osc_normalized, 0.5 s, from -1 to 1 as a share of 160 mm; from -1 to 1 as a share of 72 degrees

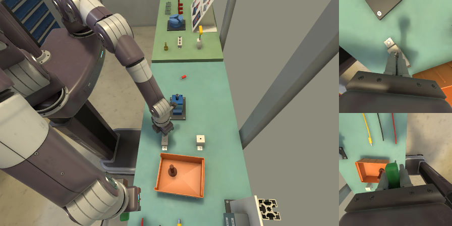R 336 -462 1093, 0 0 -100, -99 -13 0, 24. L 399 -149 889, -1 1 -100, 70 -72 -2, 8. Base. Camera 479 -482 1602, -7 53 -85, 100 4 -6

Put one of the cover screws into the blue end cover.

[0.000, 0.000, 0.000, 0.000, 0.000, 0.000, 1.00, 0.000, 0.001, 0.098, 0.000, 0.000, 0.000, 1.00, 0.000, 0.000, 0.000]
